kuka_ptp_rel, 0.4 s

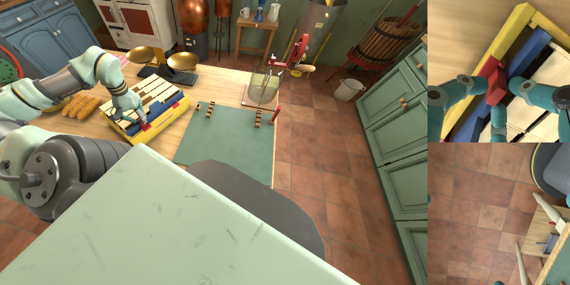R joints 128 87 -94 119 -145 164 52, 290 -460 1138, 0 0 -100, 0 100 0, 142, tips 0 -82 147, 71 41 147, -71 41 147. L joints 118 108 -119 124 -137 114 127, 247 521 927, 1 2 -100, -84 54 0, 26, tips 0 21 146, 18 -10 146, -18 -10 146. Torso joints 383. Base. Head 32 59. Camera 80 36 1402, 43 27 -86, 53 -85 0

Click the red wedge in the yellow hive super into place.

L: PTP_REL {A1 -1.29, A2 -0.59, A3 4.03, A4 0.17, A5 1.26, A6 3.01, A7 -4.73}
L: GRIP(26.0)
L: SET_middle({middle_x -0.2, middle_y -0.3, middle_z 1.0})
